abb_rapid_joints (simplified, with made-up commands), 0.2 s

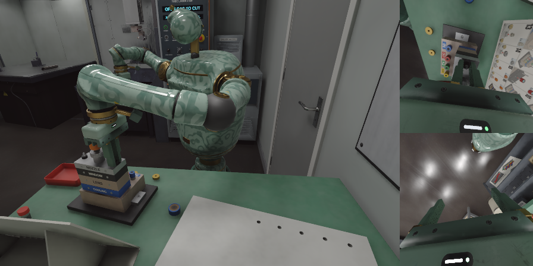R joints 37 102 -7 138 152 -117 85, 294 -362 186, 0 0 -100, 0 100 0, 110. L joints 104 40 -80 85 -135 131 123, 550 240 177, 0 0 -100, 82 57 0, 15. Torso joints 289. Base. Camera 659 780 497, -54 -72 -44, -79 61 -2
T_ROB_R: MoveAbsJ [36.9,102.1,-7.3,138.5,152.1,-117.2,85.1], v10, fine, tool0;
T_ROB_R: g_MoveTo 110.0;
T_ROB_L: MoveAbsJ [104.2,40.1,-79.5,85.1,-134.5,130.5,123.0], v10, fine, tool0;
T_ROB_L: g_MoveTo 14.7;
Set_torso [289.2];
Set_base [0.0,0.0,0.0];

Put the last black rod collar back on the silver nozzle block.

T_ROB_R: MoveAbsJ [36.6,102.0,-7.0,138.4,152.0,-117.3,85.2], v10, fine, tool0;
T_ROB_L: MoveAbsJ [104.0,40.0,-79.5,85.0,-134.6,130.3,123.0], v10, fine, tool0;
T_ROB_L: g_MoveTo 0.0;
Set_base [0.1,0.0,0.0];
